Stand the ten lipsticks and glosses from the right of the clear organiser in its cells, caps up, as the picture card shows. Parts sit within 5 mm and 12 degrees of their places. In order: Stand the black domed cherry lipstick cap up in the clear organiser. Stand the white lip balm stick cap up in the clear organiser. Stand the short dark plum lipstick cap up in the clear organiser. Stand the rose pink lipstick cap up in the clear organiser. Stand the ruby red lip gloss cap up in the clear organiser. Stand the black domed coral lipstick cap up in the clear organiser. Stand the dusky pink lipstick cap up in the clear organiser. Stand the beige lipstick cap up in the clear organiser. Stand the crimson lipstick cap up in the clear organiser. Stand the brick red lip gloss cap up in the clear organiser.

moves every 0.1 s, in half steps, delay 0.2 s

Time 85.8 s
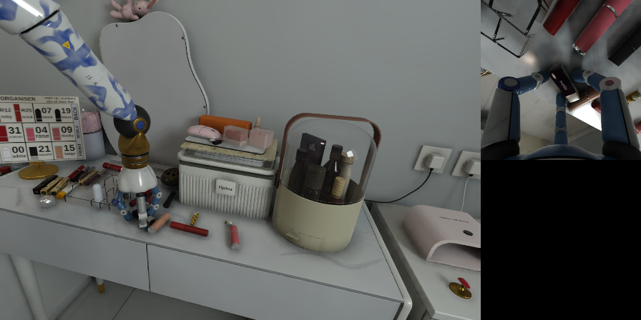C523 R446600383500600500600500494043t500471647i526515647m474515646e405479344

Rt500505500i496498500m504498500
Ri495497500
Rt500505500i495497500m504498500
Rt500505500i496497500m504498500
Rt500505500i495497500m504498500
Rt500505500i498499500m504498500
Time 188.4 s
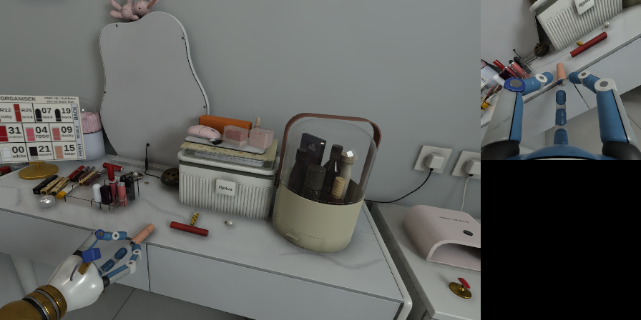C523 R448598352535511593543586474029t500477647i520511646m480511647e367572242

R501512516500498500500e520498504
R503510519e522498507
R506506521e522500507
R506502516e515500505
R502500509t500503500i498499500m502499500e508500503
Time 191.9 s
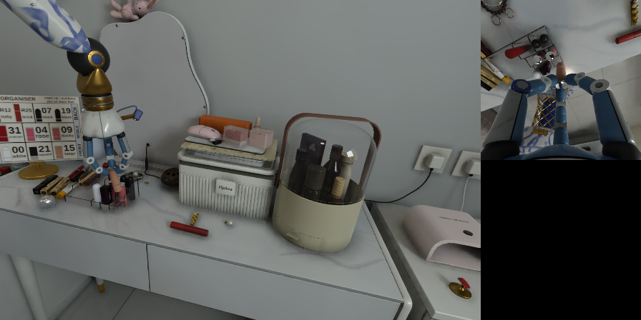C523 R426567392501600496542496409015t500485646i514508646m486508647e384457342

R500500500496500501500
hold
hold
hold
hold
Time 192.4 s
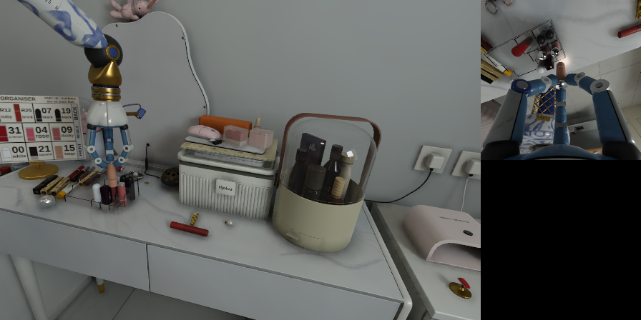C523 R426566392499599490542491410015t500485646i514508646m486508647e385459345

R501500501
hold
R503502500501500501500
R503504500503500503500
R501510501
R501520501501500501500
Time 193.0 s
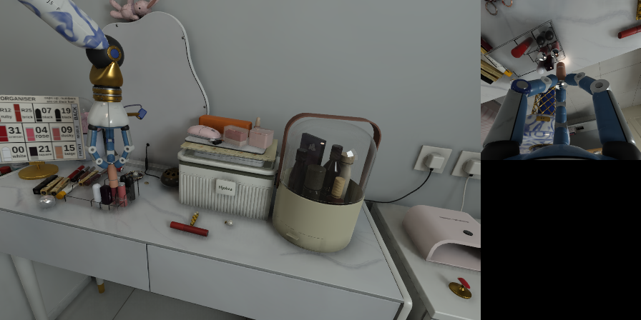C523 R426567393498600491543493410015t500485646i514508646m486508647e386459345

R501530501
R501534499
R500528500500500500500
R499518499
R500508500
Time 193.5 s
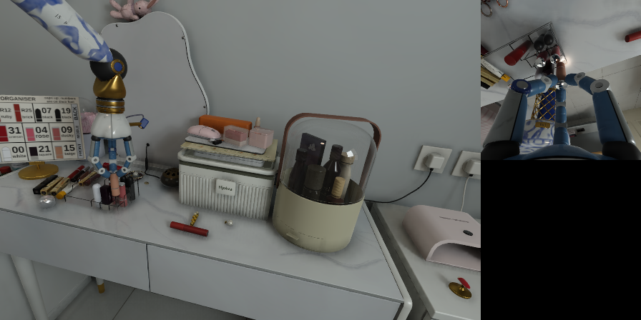C523 R426575393497600491542493410015t500485646i514508646m486508647e389462348

R500502500
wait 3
R499500499t500503499m506496497
R497502500
R497506500
R499514499
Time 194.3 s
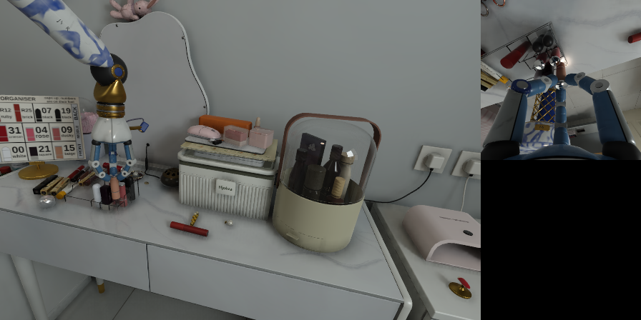C523 R426576393497600491543493410015t500485646i514508646m486508647e389463348

R500520500
R501524499501500501500
R502524496504500502500
R505522493507500505500
R505518493510500505500
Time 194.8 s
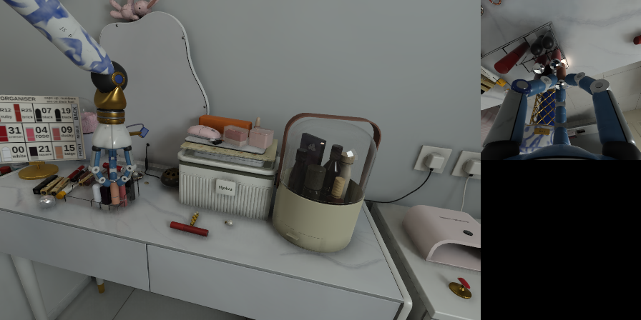C523 R426582392496600492543495410015t500485646i514508646m486507647e391465349

R503514494510500505500
R502508493
R500502497501500501500
R500500500501500501500
hold
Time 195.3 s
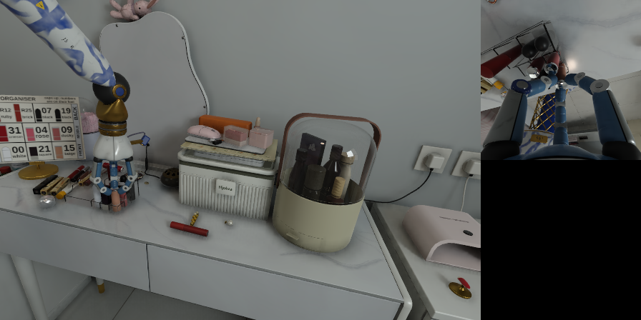C523 R427585391493600498543501410015t500485646i514508646m486507647e394466347

hold
Rt500503499i497498499m504498498
Rt500501499i499499499m501499499
Rt500499500i501500500m499500500
Rt500498500i501501500m499501500
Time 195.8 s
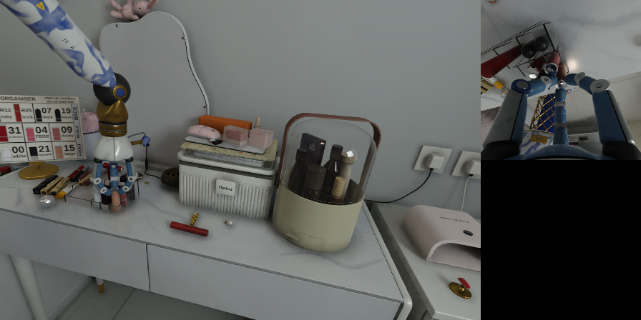C523 R427585391492600499543502410016t500485646i515508646m485507647e395466347

Rt500498500i502501500m498501500
Ri501501500m499501500
R500498500t500499500
R500494500t500499500
R499488501m500501500
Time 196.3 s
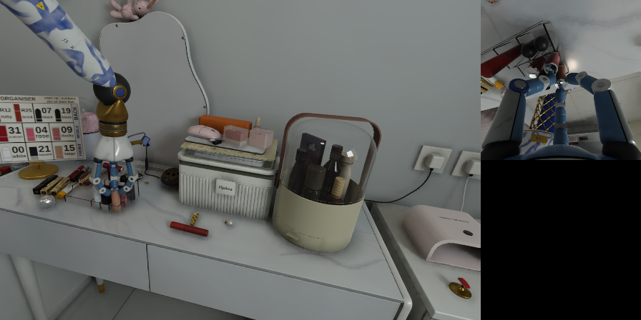C523 R427585391492600498543502410020t500482647i516509646m484508647e395466347

R493476507500492500500
R484464518501482499500
R468456533506464497500
R451454548507448496500
R441456563507438496500
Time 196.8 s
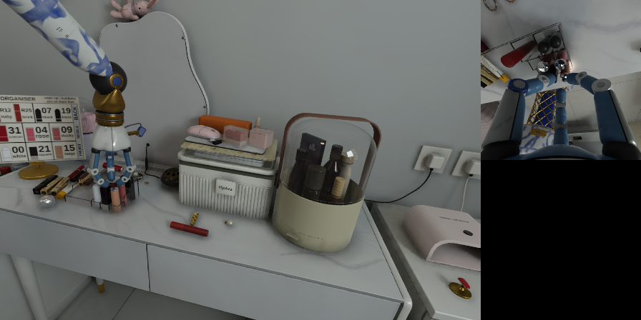C523 R423577395494600500556503417021t500482647i516509646m484509647e390462345

R438464571507432496500t500497500i502501500m498501500
R446484577506438495500t500491500i507504500m493504500
R456506585504444496500t500489500i509505500m491505500
R465526592504450496500e516540553
R469540594504456496500m495503500e519552559
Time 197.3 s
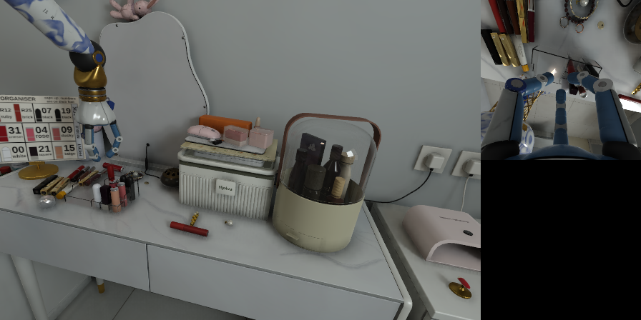C523 R407572418498600503595502468036t500473647i523513646m478513647e385462351

R472544594504458496500
R474544595504458496500
R474544590505460493500
R477540581505464493500
R483528562504474496500
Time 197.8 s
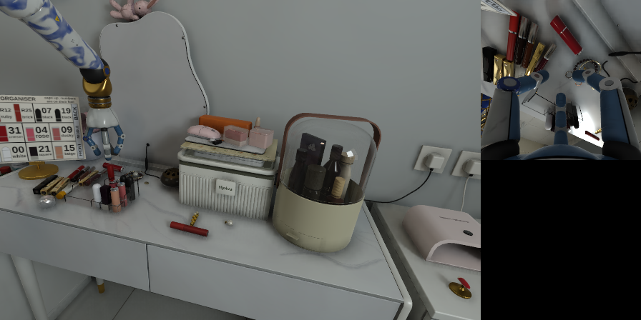C523 R399583444501600505600498507043t500470647i525515647m474515647e388479369

R490520539503484497500
R495510518501492499500
hold
hold
hold
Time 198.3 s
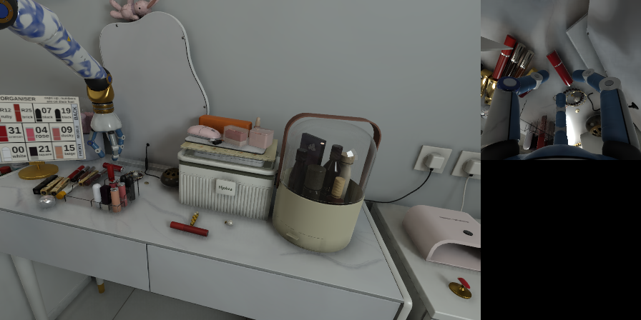C523 R397587451502600506598497519043t500470647i525515647m474515647e386487376

R500506500
R501514499
R500526497503500500500
R499534496
R499536496501498499500
